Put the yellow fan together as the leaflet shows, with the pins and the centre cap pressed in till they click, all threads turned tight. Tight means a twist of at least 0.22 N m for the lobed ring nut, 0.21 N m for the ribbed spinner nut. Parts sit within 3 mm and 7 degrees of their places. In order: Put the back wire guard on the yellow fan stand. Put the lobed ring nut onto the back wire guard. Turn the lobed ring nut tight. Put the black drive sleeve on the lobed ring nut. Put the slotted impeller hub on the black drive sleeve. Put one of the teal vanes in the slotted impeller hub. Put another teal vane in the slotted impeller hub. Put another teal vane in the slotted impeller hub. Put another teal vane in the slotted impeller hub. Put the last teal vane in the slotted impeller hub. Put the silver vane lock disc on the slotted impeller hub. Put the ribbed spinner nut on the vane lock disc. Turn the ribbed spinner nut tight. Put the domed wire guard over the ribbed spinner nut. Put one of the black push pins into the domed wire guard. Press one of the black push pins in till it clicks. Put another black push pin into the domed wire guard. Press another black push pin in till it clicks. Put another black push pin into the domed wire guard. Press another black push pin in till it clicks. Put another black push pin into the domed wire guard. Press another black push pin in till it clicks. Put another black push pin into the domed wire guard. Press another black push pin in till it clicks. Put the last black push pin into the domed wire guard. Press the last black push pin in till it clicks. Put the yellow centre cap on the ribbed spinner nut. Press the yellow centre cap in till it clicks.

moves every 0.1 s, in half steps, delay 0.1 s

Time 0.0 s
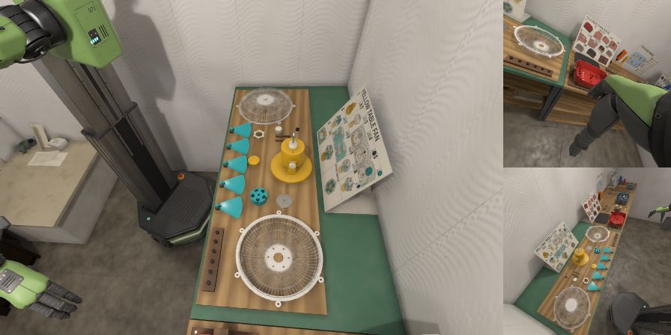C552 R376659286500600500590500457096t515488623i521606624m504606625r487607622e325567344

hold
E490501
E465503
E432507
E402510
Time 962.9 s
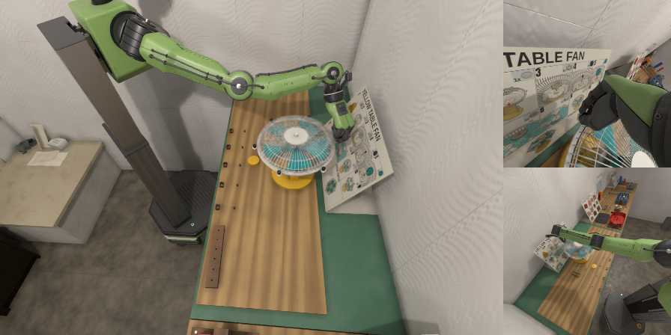C552 R566671414495600503542505409002t515537624i524554626m506556625r490543556e483627433

R500504500
hold
R500504500
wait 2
Rt501508498i499495498m500496498
Rt500501500i500499500m500499500
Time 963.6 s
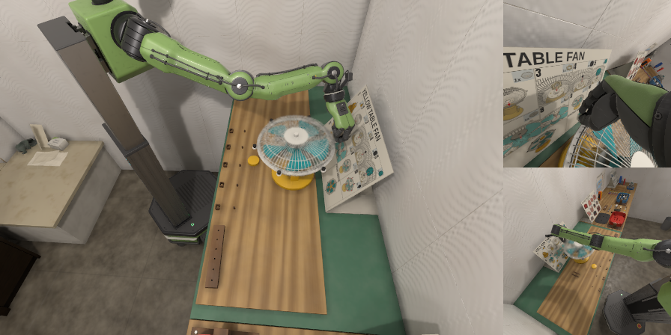C552 R566671414494600503542505409002t515537624i524554626m506556625r490543556e483627433

Rt500499500i500502500m500502500
Rt500497500i500503500m500503500
Rt500496500i500504500m500504500
Rt500495500i500508500m500505500r500499502
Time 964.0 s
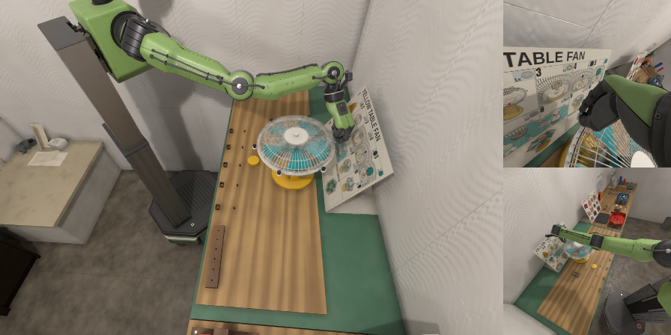C552 R566671414494600503542505409007t515535624i525556626m506558625r490543556e483627433

R500500500i499507499m500504500r500498506
Rt500499500i499504499r500497507
Rr500498506
Rr500500505
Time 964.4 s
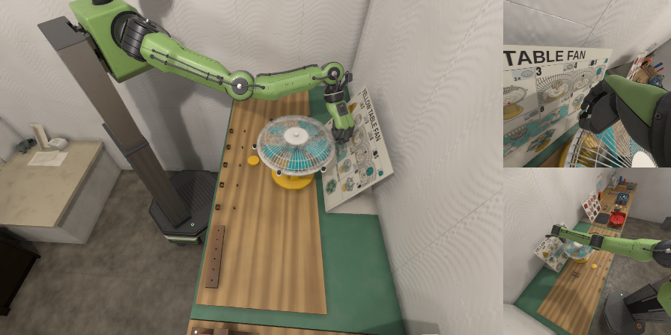C552 R566672414494600503542505409017t515531624i524563625m507562625r490541561e483627433

R500496500500498502500
R502492500502494506500
R504488498506490510500r500500501
R506488498509486512500
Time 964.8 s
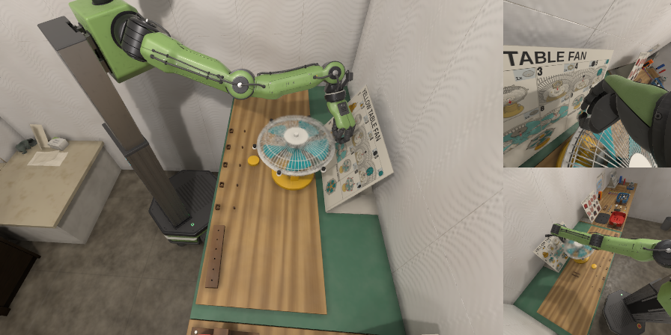C552 R566671414491599504544508411016t515531624i524563625m507563625r490541565e484626433

R508490496511480511500
R510492496513472511500
R506496496513472511500
R502502500510476507500
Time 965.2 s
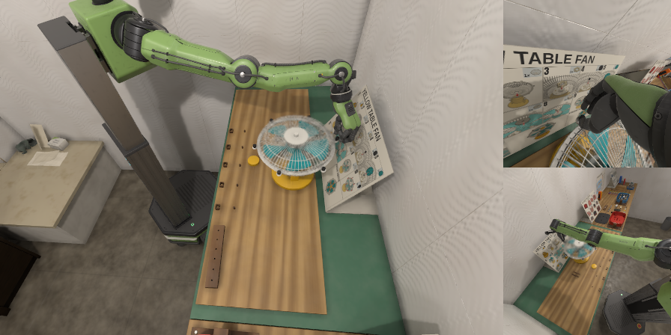C552 R567669413482598509555518419016t515531624i524563625m507563625r490540566e487617436

R500504500506486504500
R500502500502494502500
hold
hold
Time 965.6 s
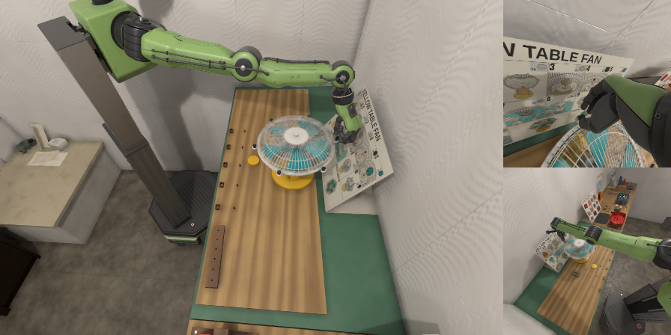C552 R567669413477597512564524427016t515531624i524563625m507563625r490540566e489610436

R498498502500506500500t500504500i500497500m500496500
R494498504498508500500t500505500i500496500m500495500
R496498504498506500500i500496500m500495500
Rt501500500i499500500m500499500
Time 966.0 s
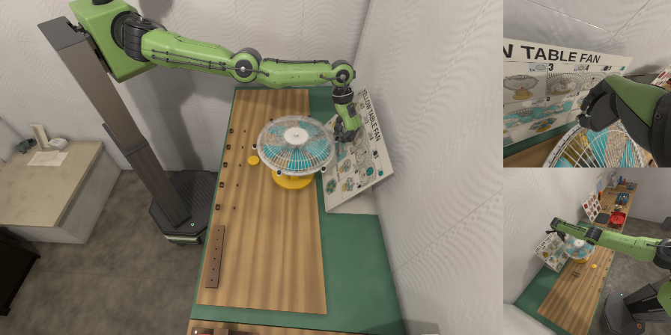C552 R566669413477597512561524424009t515535624i524560625m507559625r490540566e489611436

Rt501510497i499496499m499495498r500500499
R498500500t500501500i500498500m500499500r500500501
Rt501508497i500496499m500495498r500500499
Rt502516493i499492497m500492496r500500497
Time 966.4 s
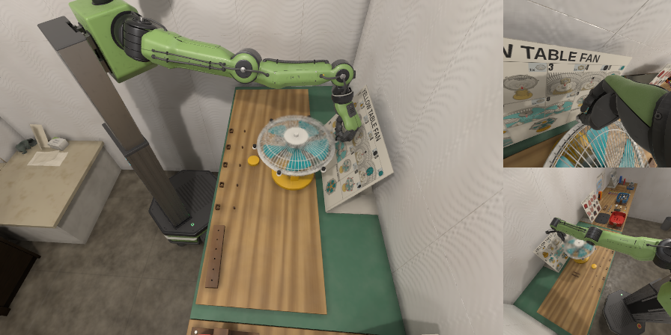C552 R566669413477597512560524424001t515540623i523557625m506555625r490540566e489612436

Rt500501500i500499500m500499500r501500500
Rt500506498i499497499m499497499r500500499
Rt498493503i498499501m498502502r500500497
Ri498499501
hold
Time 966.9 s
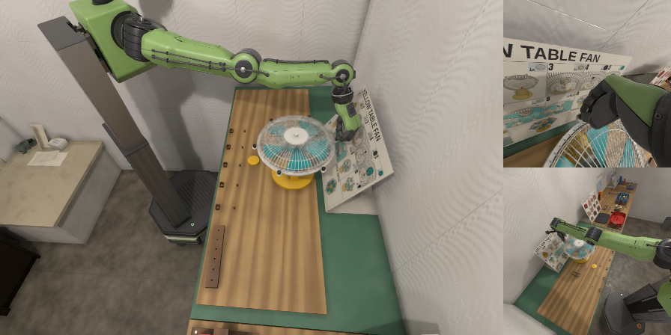C552 R566669413477597512560524424000t516544622i523555624m505553624r490540564e489612436

hold
hold
hold
hold
hold
hold
hold
Rt500501500
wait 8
R500500502
R502502502500498500500
hold
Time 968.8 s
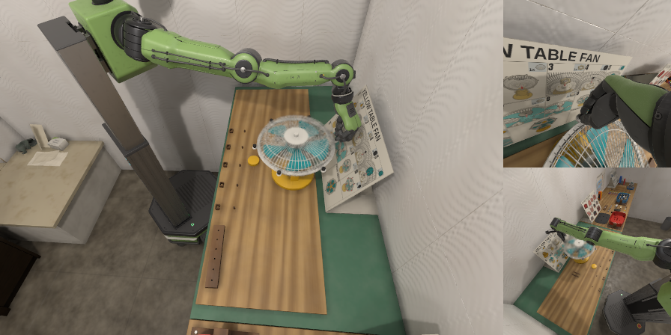C552 R566669413477597512560524424000t514539624i521554625m504554625r490540561e489612436

R500500502500498500500
R500500502
hold
hold
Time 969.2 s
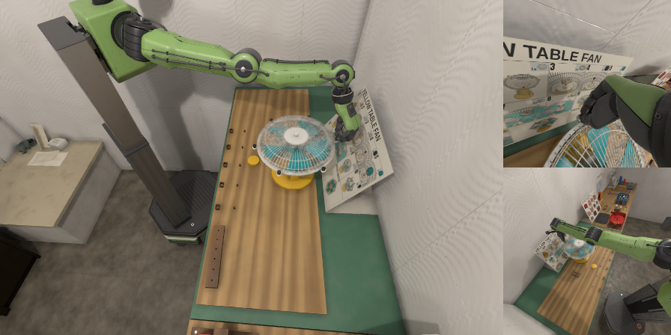C552 R567669414477597512561524425000t514539624i521554625m504554625r490540561e489612437

R500502500
R500504500
R500506502
R498506502
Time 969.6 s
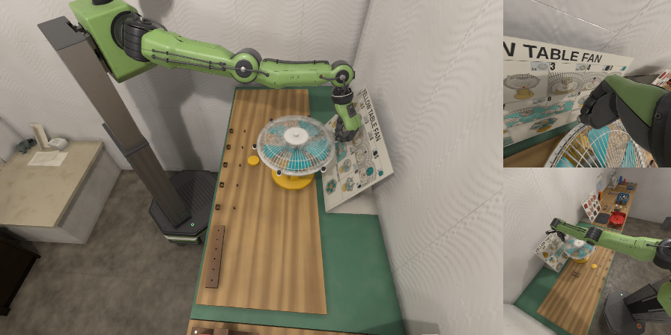C552 R567670414477597512562524425000t514539624i521554625m504554625r490540561e489612437

R498508502500502500500
R498510500500504500500t500499501i499501500m499500501
R498510500498504500500
hold
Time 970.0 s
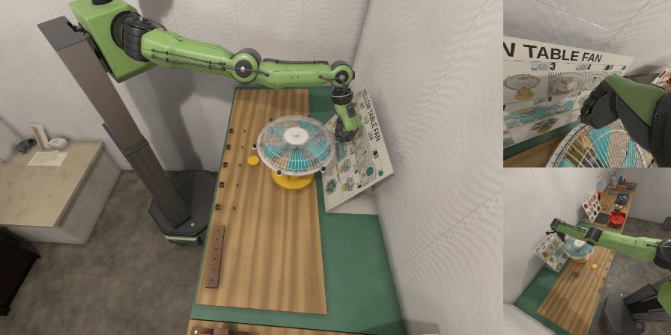C552 R567670414478597512561523424000t514540624i521554625m504554625r490540561e489612437

hold
hold
R498508498496508498500
R496508500494516496500
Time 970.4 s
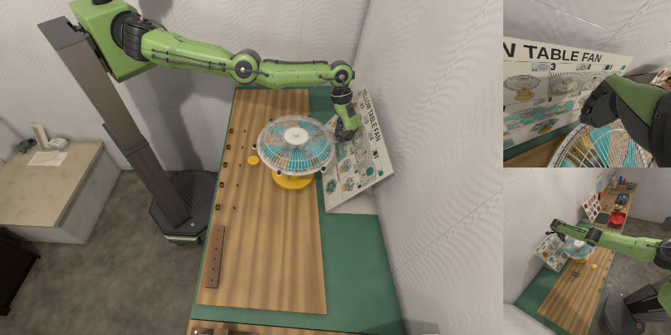C552 R567670414478597511560522423000t514539625i520554625m503554626r490540561e488613437

R494508500492518494500
R494508500492516494500
R494508500492514494500
R494508500494512494500
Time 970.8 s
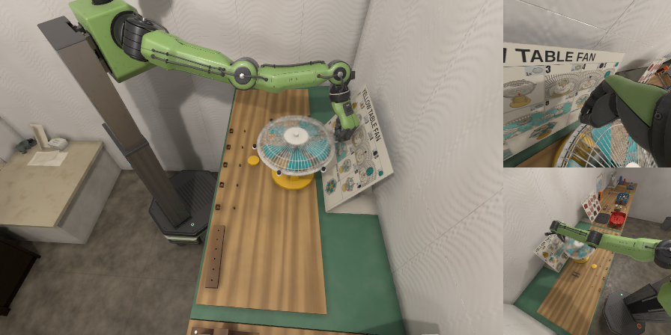C552 R566670414484598508552516416000t514539625i520554625m503554626r490540561e487619436

R496510500494512492500
R496510500494510494500
R496510498496506496500
R498510498498502500500
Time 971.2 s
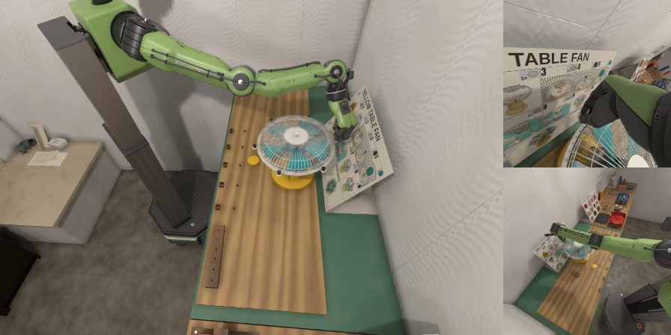C552 R566670415490599505546510412000t514539625i520554625m503554626r490540561e485624434

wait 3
R498512496
R498514496
R498516496
hold
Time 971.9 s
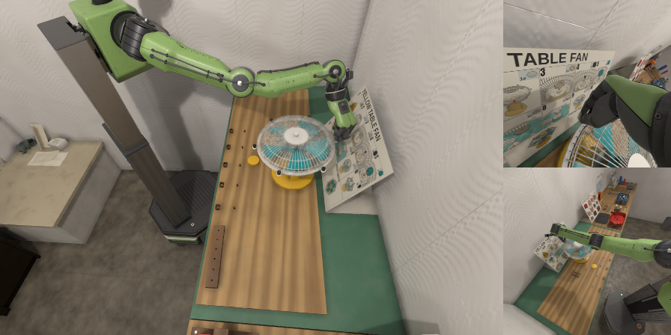C552 R566670415491600504545508411000t514539625i520554625m503554626r490540561e484625434

R498516496t501501499i501501501m501500499
hold
Rt501502498i502502502
Rt501503498i502504502
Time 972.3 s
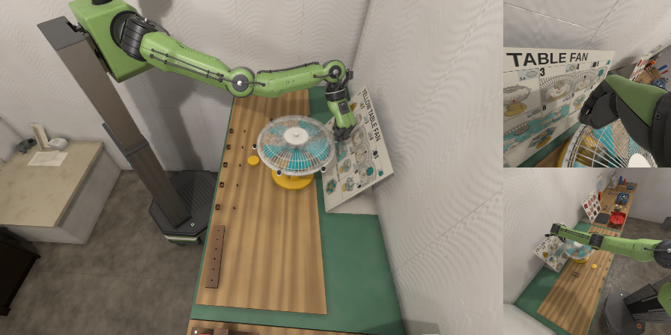C552 R566670414491600504545508411000t515538624i521553625m504554625r490540561e484625434

R498518496t500504499i501505502
R496518498i500504500
R496520498
R496522496
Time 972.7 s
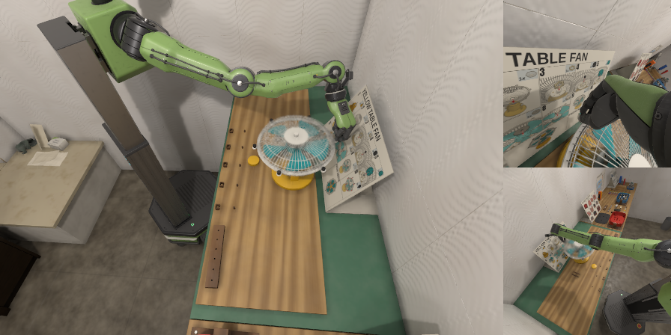C552 R566670414492600504545508411000t516541623i522556626m504555625r490540561e484625434

R496520496500502504500
Rt499497501i498496499m499499500
R498520496t498496502i497494499
Rt498494503i497492499
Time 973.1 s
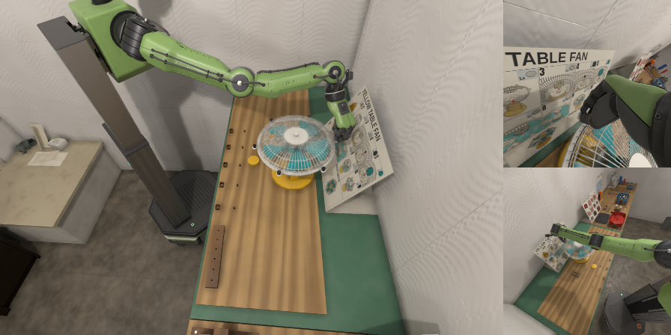C552 R566671414492600505544508411000t515540624i521556626m504554625r490540561e484625434

Rt498495503i498492499m500499501
Ri499494498m500500501
R494518498498502504500t499504499i501503500
R494516498
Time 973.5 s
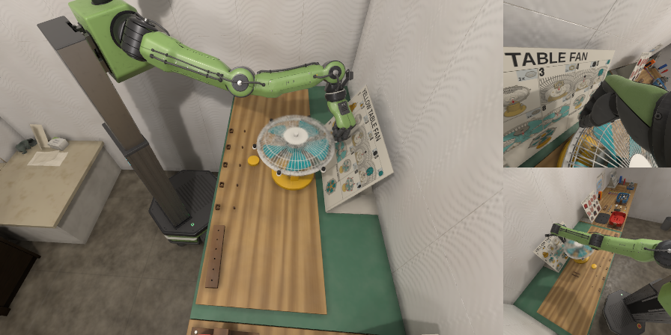C552 R566671414492600505544508411003t513532627i519546624m503554626r490540561e484625434

R494516498498504504500
Rt501509496i502508502m501501499
Rt501512494i503512503
Rt501512493i504514503
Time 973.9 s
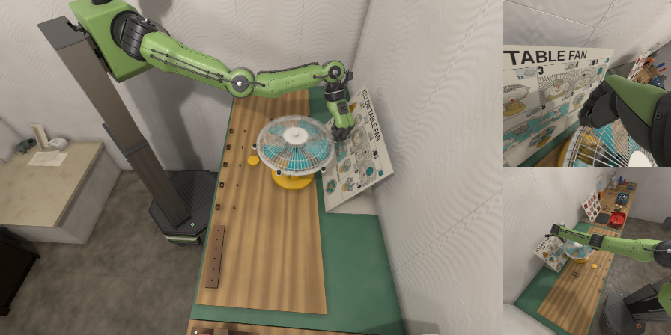C552 R565671415491599505543508410004t514535626i521553625m504554625r490540561e484625434

Rt502517491i502508502
Rt501499500i501501499m501506500r500500505
R502508494t501488503i500501498m502512500
R502506496500500500500t500482504m503511499
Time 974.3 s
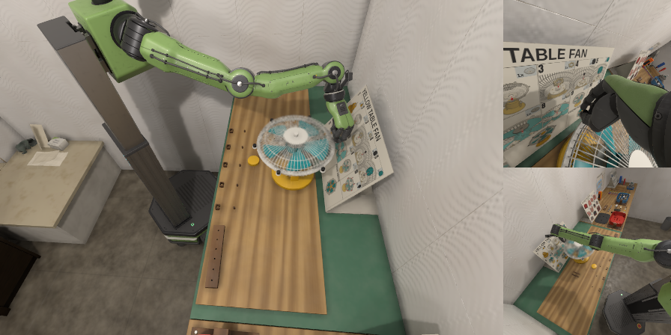C552 R565671414491599504543508410005t515540621i524563627m505558625r490540563e484626434

R502502500500498500500i500503499m502507500
R500496504t500497500m500501500
Rt500502500i500501500m499498500
R498496502
